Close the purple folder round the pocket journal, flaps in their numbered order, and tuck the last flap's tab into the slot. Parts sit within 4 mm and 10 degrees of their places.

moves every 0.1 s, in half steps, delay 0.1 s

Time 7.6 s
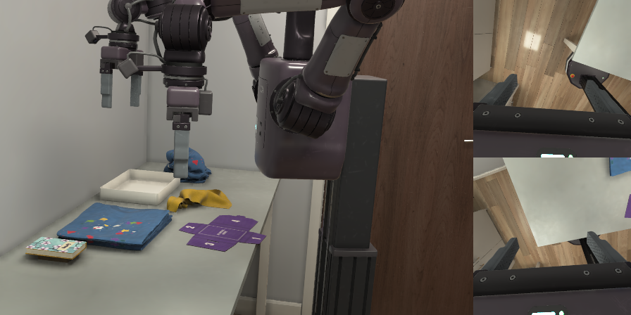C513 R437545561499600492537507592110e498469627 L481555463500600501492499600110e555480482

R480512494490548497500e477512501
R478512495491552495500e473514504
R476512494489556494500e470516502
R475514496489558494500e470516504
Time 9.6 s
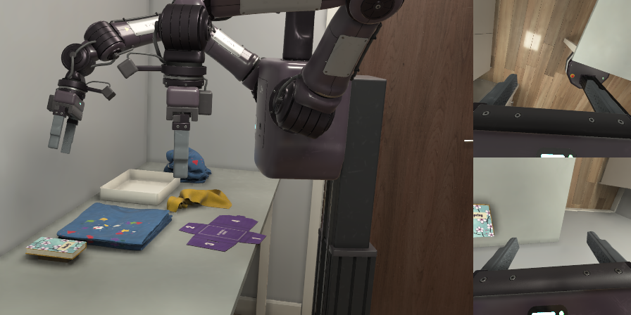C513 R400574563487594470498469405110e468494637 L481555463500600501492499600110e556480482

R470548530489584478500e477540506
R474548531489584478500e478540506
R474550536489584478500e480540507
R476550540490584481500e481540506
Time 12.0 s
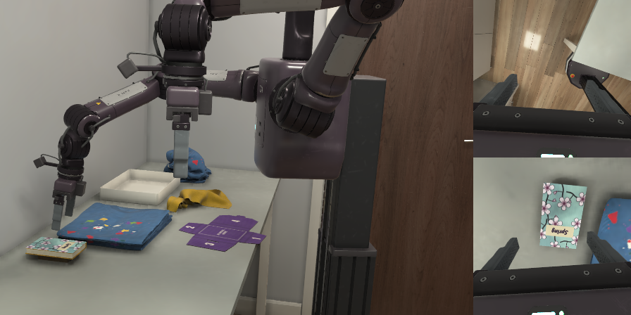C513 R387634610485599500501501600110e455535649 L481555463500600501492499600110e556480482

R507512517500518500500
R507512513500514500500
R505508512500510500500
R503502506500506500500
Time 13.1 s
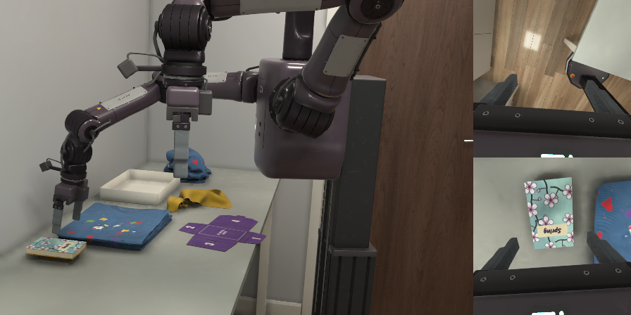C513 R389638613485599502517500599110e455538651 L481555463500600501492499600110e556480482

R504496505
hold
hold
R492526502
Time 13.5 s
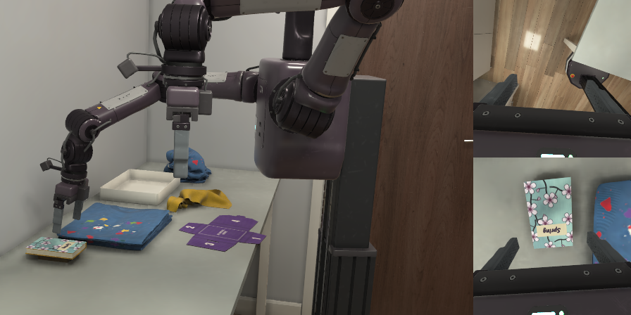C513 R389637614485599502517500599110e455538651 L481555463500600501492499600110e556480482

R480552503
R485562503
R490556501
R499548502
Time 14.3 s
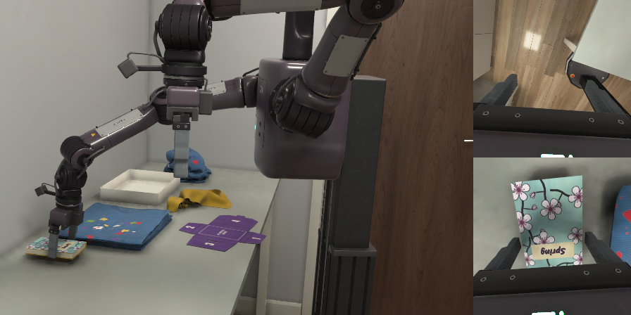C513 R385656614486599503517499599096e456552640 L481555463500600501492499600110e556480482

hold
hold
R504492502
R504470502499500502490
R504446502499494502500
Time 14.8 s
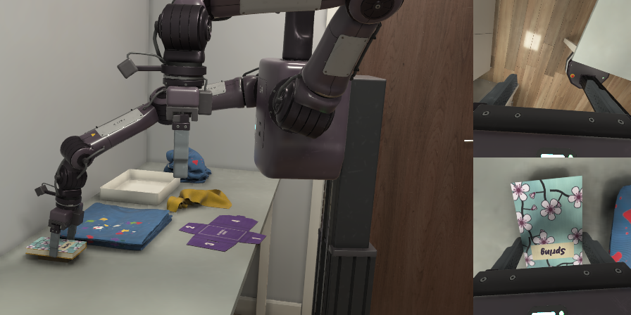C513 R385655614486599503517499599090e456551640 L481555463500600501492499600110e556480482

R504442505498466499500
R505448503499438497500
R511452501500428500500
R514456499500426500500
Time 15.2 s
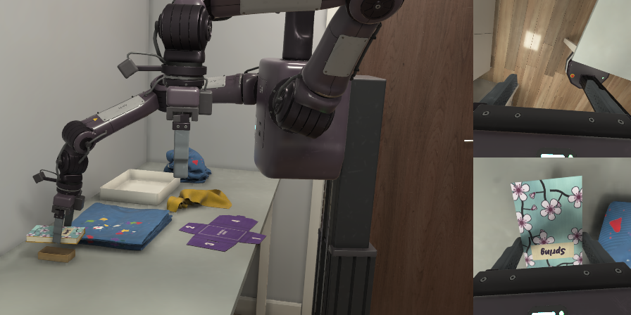C513 R385643614485599498484500599090e455540650 L481555463500600501492499600110e556480482

R522460498500426500500
R530464498500426500500
R538472498500426500500
R542480498500424500500
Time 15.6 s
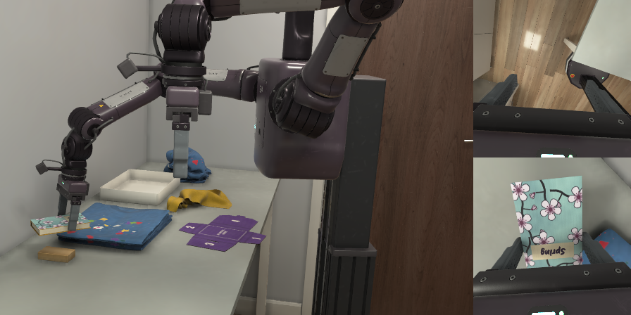C513 R390636613488599491439500579090e456533655 L481555463500600501492499600110e556480482

R546486495500424500500e506490519
R546488495500426500500
R546492495500426500500e503498511
R546494495500426500500
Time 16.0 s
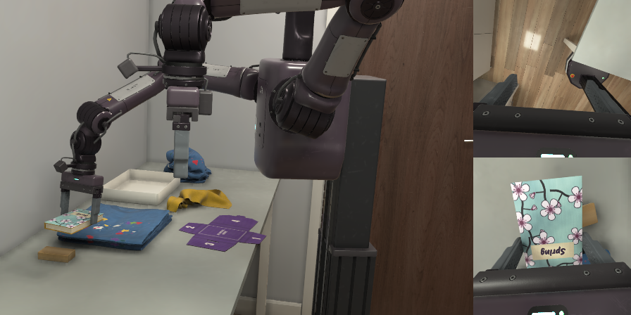C513 R399632612495599486405500532090e457529661 L481555463500600501492499600110e556480482

R548498496500426500500
R546496495500424500500e500494496
R547496493500424500500e499502497
R547498493500426500500e498502495
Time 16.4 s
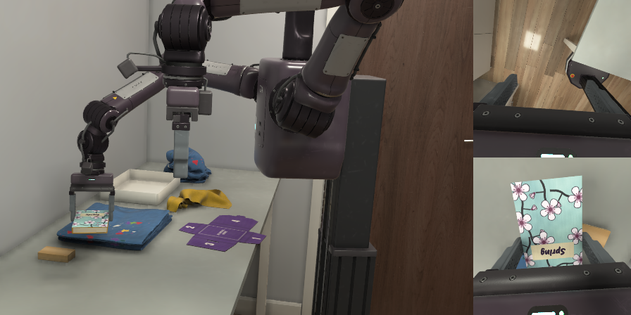C513 R410632610504599486405500468090e458527663 L481555463500600501492499600110e556480482

R546500495500426500500
R546500495501426498500e497498489
R546500495501426498500
R546502495498426499500
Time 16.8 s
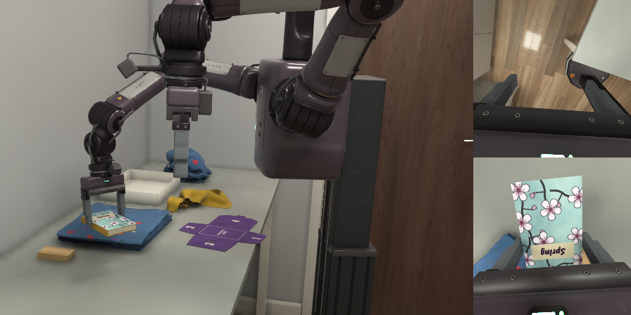C513 R419632609511599491432500426090e458526662 L481555463500600501492499600110e556480482

R546502495498424499500e497496485
R548504496500428500500e497500489
R553516494500446500500e497502489
R553524494500464500500e497504489
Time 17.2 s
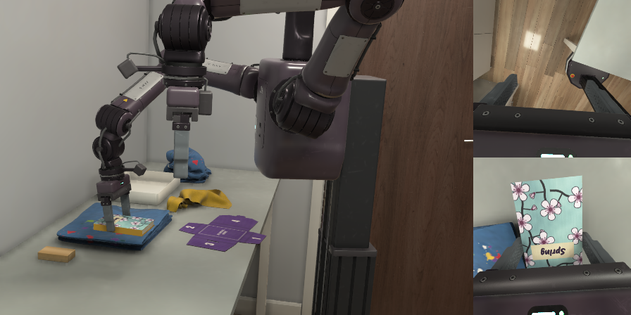C513 R430633607515599499488500401090e458524659 L481555463500600501492499600110e556480482

R536518497498482499500
hold
R501498503500500500500
hold
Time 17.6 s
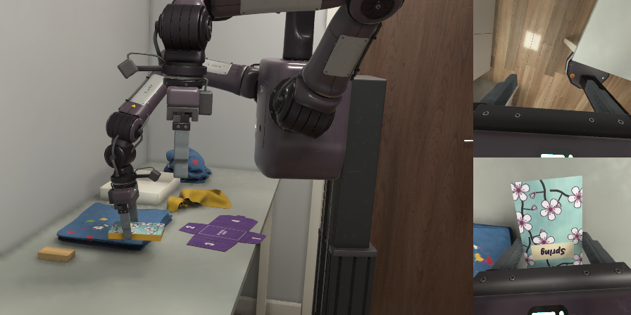C513 R436637606515599500500500400090e457525659 L481555463500600501492499600110e555480482

hold
B495495495
B487486485
B477477474
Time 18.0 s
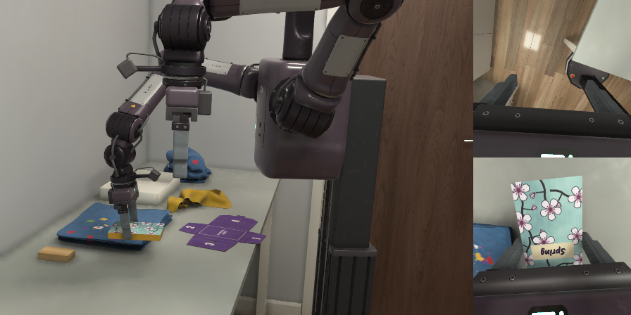C513 R436637607515599501500501400090e458525660 L481555463500600501492499600110e556480483

B469469466
B463463459
B458459454
B456458452
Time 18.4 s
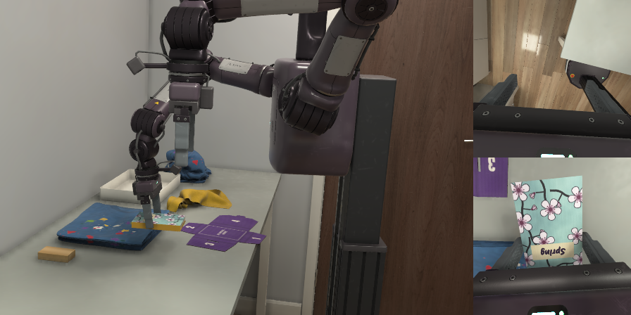C513 R451637632515599499489500401090e478525683 L481555486500600500502500600110e558480497

B456458452
B459460454
B463464459
B470470466
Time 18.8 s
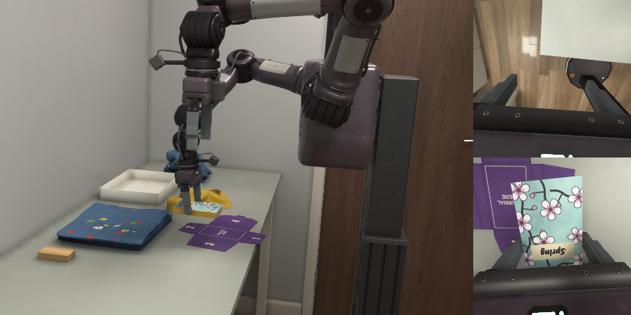C513 R477637666514599496475500403090e511525712 L486555517500600500517499599110e562480516

B477478474
B486486484
hold
hold
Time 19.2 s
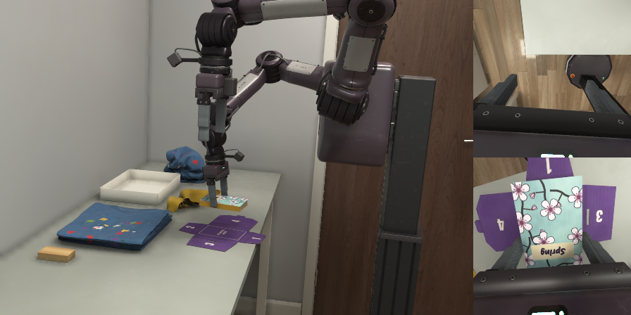C513 R495637684514599495467500406090e532525726 L491554535500600500525500597110e566480527

hold
hold
hold
hold
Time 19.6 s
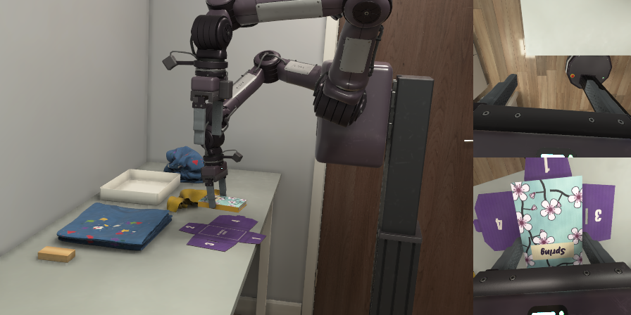C513 R493637683515599496467501406090e532525726 L489556533501600501525499597110e566480527

hold
hold
hold
hold
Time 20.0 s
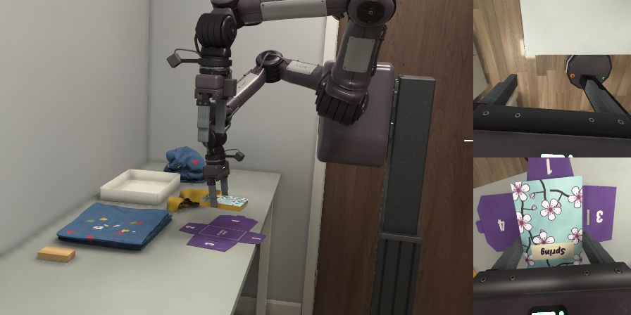C513 R494637684514599495467500406090e532525726 L490555534500600500525500597110e566480527

hold
L505498503
L506502501502498501500
L503508499504496500500
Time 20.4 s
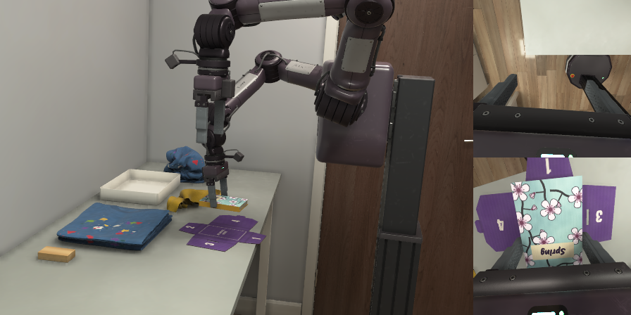C513 R494637683514599495467500406090e532525726 L490555533500600501525499597110e566480527

L502516496506496501500
L502522496509494500500
L504526497509494500500e492528473
L502532501511492501500
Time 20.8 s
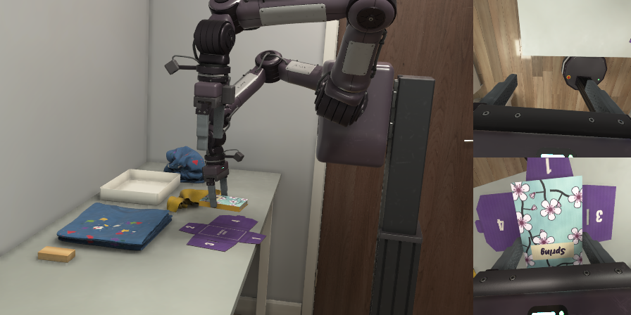C513 R494637683514599495467500406090e532525726 L490559533500600506522495598110e566483524

L501538503513492500500
L499544506516492500500e488544464
L499552511517492498500e483554459
L499558518518490496500e480558462
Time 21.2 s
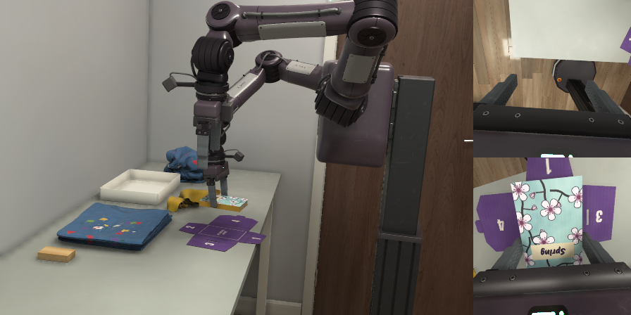C513 R494637683514599495467500406090e532525726 L489568533500599516516484598110e566491516

L497562526518492496500e479562464
L496566537520494497500e475568466
L495568547521494495500e471574469
L496570559520496493500e461578475
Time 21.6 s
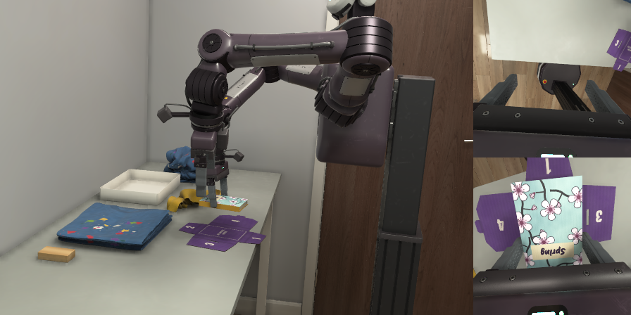C513 R494637683514599495467500406090e532525726 L488582538501595530509470595110e562505508

L494570570518498492500e454582480
L495570581519500490500e449584486
L497566594519502490500e444586495
L499562606516506491500e438586501
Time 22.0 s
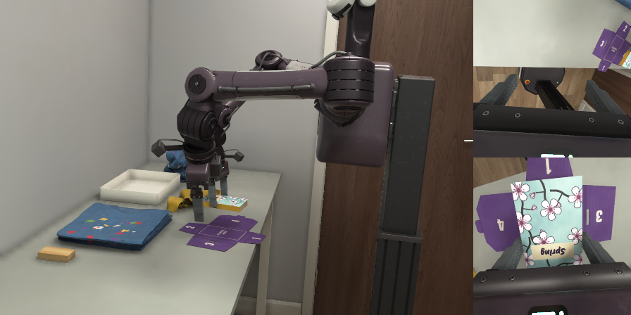C513 R494637683514599495467500406090e532525726 L486598553508589544505455589110e553522503

L504556616514508491500
L509552623512510491500e431578522
L513544627511514492500e426572533
L518536630508518493500e420560543
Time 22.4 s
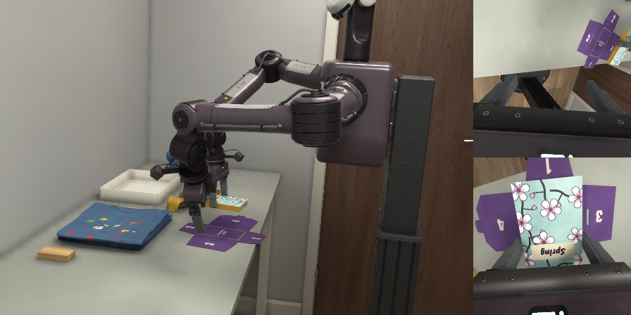C513 R494637683514599495467500406090e532525726 L487611579518583553506445583110e539540506

L526532632506518494500e420554552
L532524631502520496500e418548563
L542520625499522497500e418538572
L546518618497524501500e422526576
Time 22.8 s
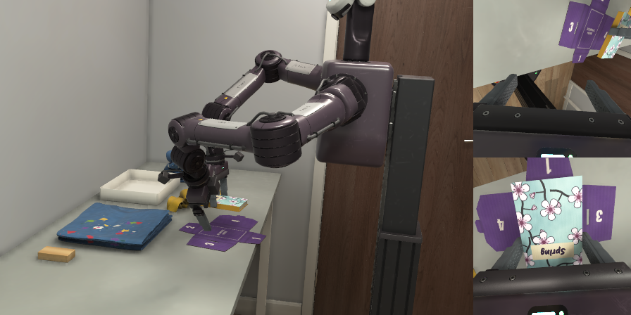C513 R494637683514599495467500406090e532525726 L491619608529579553515441579110e522552517

L550514609494524503500e426516583
L553512599492524507500e430504587
L554512590491524509500e437498591
L553514579490524510500e444494595
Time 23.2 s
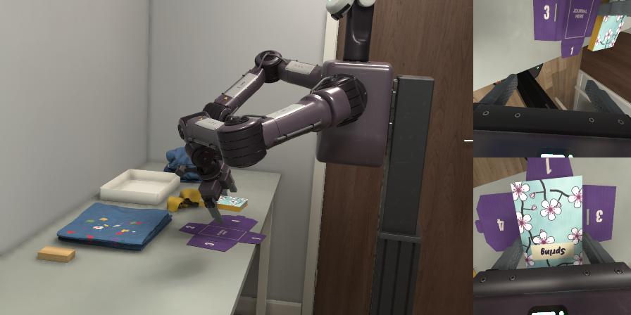C513 R494637683514599495467500406090e532525726 L502623632537582543531445578110e506556535

L552514564489524512500e452484593
L547516552487522516500e460478592
L543516543486522517500e467476591
L538516534488520518500e475472584
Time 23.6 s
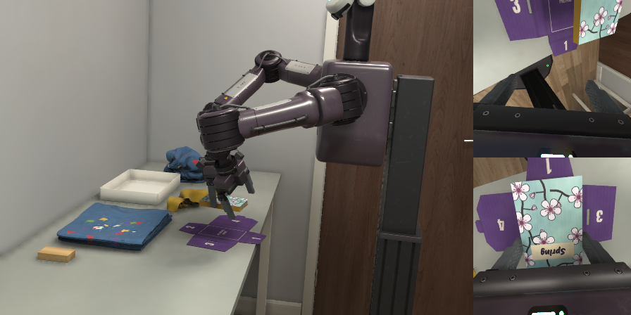C513 R494637683514599495467500406090e532525726 L513626647535589528550456575110e495553555

L531518526488518518500e481466581
L526518519488518518500e488470577
L520516513490516519500e493472571
L514516508491514520500e497468564
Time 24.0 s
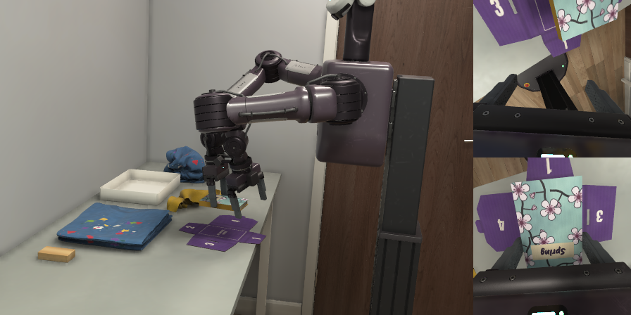C513 R494637684514599495467500406090e532525726 L520631653525596514566472570110e491546573

L510514503491514520500e501472557
L506512501492512519500e503474549
L503512499491510516500e506476548
L501510498492508514500e506480540
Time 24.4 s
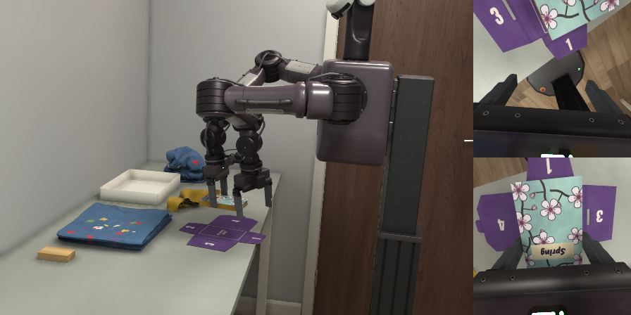C513 R494637684514599495467500406090e532525726 L522634655512599506576487564110e491539586

L498506499496508512500e504480530
L499506497497506510500
L499502497498504508500
L499502497497502505500
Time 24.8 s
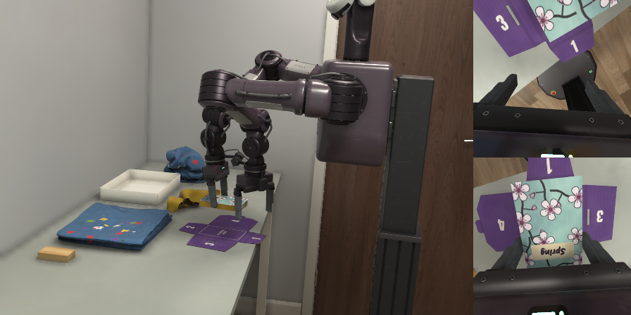C513 R494637684514599495467500406090e532525726 L521636655503600501580497560110e493536593

hold
hold
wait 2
L504498497
L505498496
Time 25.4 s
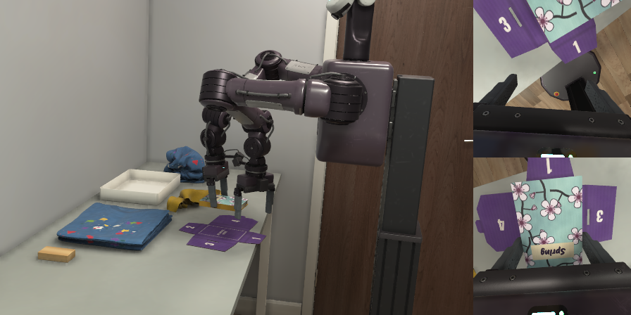C513 R494637684514599495467500406090e532525726 L521637655500600500581500559110e493535595

hold
hold
R501520498e496528500 L516524509502502501460e506510519
R503546499e492548498 L530550516502502501460
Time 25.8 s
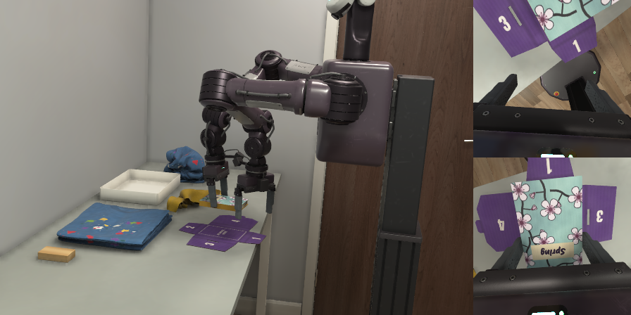C513 R494637684514599495467500406090e532525726 L521637655500600500581500559110e493535595

R504556500e491550495 L530564516500500500460
R501554498e489540487 L524566515500500500460
R502552496e488536484 L516564509502500501460
R502544496e494540490 L508556502502500501465
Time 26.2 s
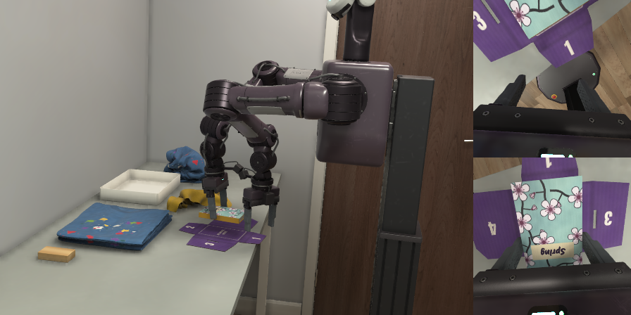C513 R494648684514599495467500406090e530534725 L527650658500600500581500558076e496543603

R502524496 L504534497
hold
R504498497
hold
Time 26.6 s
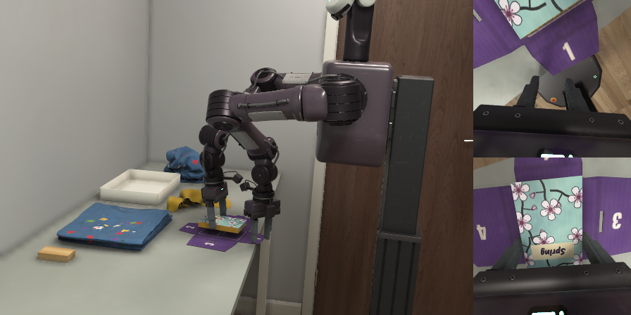C513 R494655684514599495467500406090e530539724 L528658659500600501581500558041e497549604

hold
hold
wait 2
R500496496
hold
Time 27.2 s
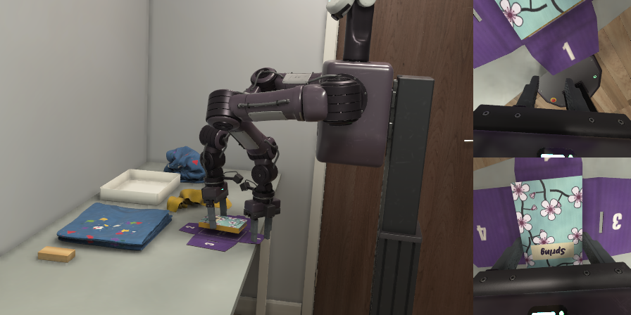C513 R494655683514599495467500406090e530539724 L528658659500600501581500558041e497549604

hold
hold
R502514501 L500514500496500500500e505522503
R504528502 L499528502494502499500e511538506
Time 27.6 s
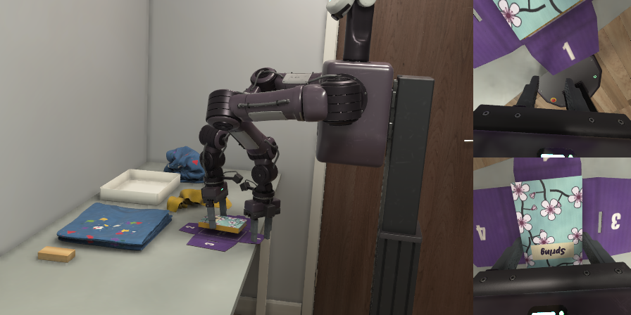C513 R494655683514599495467500406090e529539724 L528658659500600500581500558041e497549604

R504526502 L499524502e508530502
R501516498 L497512501
R502514496 L493504501
R501516498 L485504503
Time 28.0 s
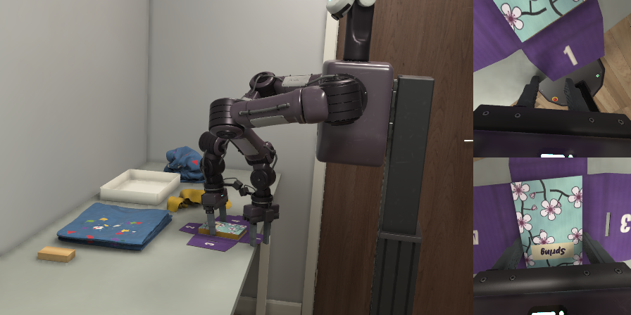C513 R494661684514599495467500406090e529543722 L527662659500600498582501557041e499554605

L485502503
R503514499 L489500503
L493494501
R503514499 L495488502
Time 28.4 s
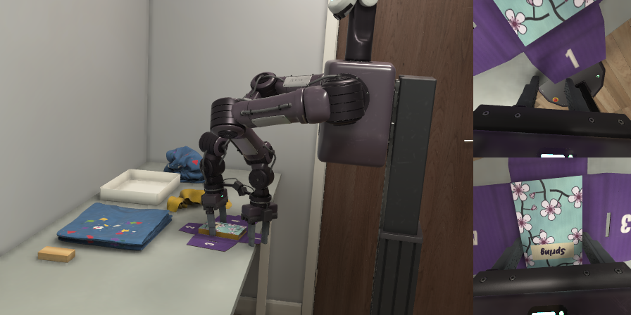C513 R494661683514599495467500406090e529544722 L526662660501600497582501557042e498554605

L495482502504498502500
L492478502509498505500
L489476503522500514500
L486474506536498526500
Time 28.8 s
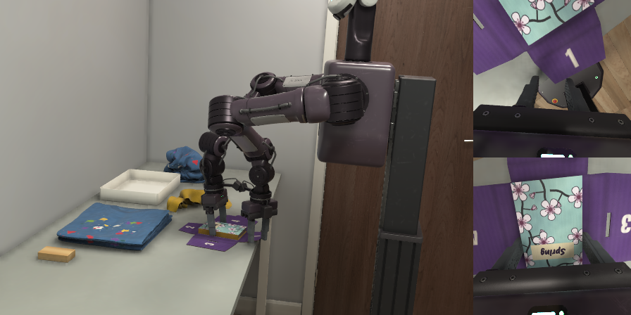C513 R494661684514599495467500406090e529544722 L525659660498600502582500557042e497552603

L483474507544494533500e482498440
L480474507546490534500e489516435
L478474506534486525500e495524443
L476474507520482518500e499530459
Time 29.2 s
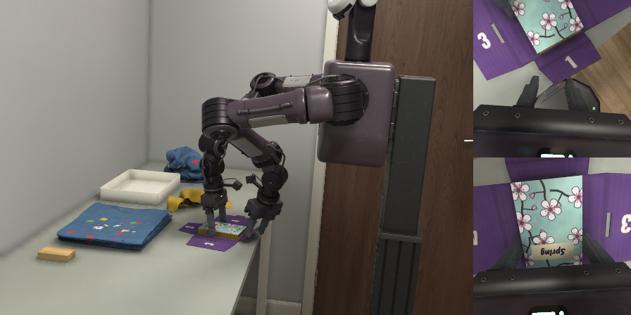C513 R494661684514599495467500406090e529544722 L522653661476592532579500561042e494553591

L470480509510480510500
L469488511503478504500
L464490512500476500500e508526498
L461492513500476500500e510534494
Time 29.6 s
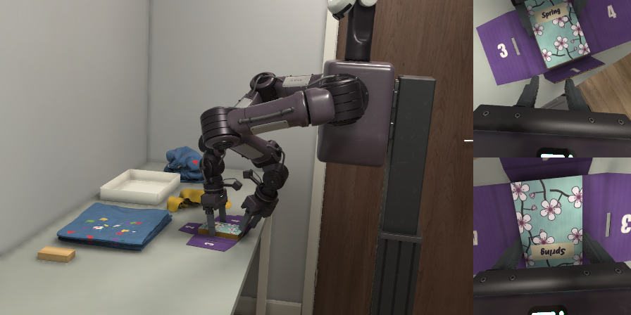C513 R494661684514599495467500406090e529544722 L516650664465588533569500573041e494558586

L462500511500480500500e510528499
L464508512502482501500e510528499
L467518512e511526492
L473526508e507516492
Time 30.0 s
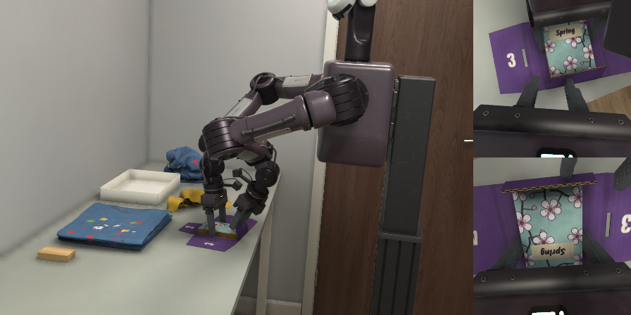C513 R494661684514599495467500406090e529544722 L507650667461588528557500582041e496565585

L484526505500500500500
L495522502
L504514497
L509508496
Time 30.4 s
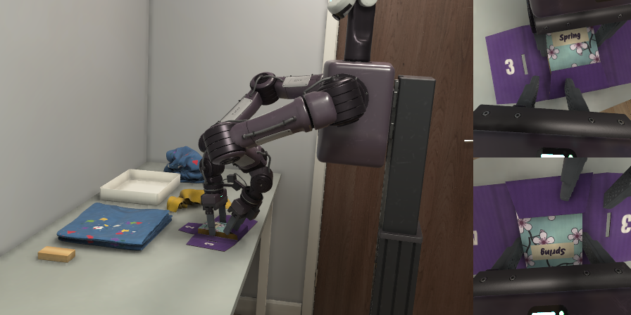C513 R494661684514599495467500406090e529544722 L504655668460588528557500582041e497567584

L509506496
L508506498
R504506497 L506510497
R504500497500500500511 L506514497
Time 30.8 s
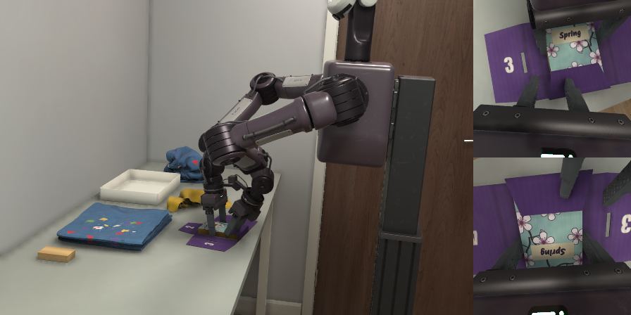C513 R494661684514599495467500406090e529544722 L505655668460587528557499582041e498568584

R504498497 L506516497
hold
hold
R502496501
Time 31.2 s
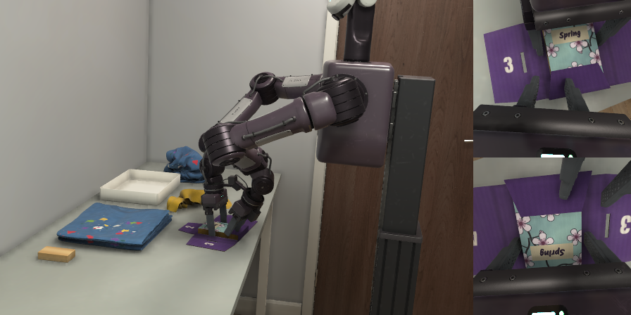C513 R494661683514599495467500406101e529543722 L505655668460587529557499582041e498568583

R502480501
R496464507499504502500
R469456533502524505500
R442460562506546510500
